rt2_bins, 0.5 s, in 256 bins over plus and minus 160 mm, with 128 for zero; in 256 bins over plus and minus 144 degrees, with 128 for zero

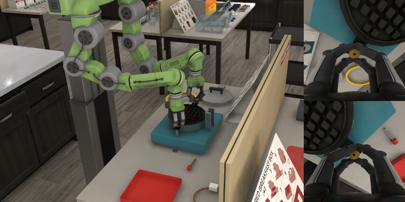R 445 -94 141, 0 0 -100, 69 -72 0, 0, tips 19 -1 142, 18 9 147, -18 5 145, -18 -6 145. L 445 171 140, 0 0 -100, -86 -50 -1, 0, tips 19 6 145, 18 -6 145, -18 -5 145, -18 2 143. Base. Camera 1061 -1465 1092, -42 77 -48, 89 44 -7

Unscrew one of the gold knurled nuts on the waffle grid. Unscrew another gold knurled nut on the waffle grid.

0 128 128 128 128 128 83 229 128 126 128 128 130 128 128 131 128 128 126 129 127 128 128 128 128 83 228 128 130 129 128 126 129 128 126 129 128 130 129 128 128 128
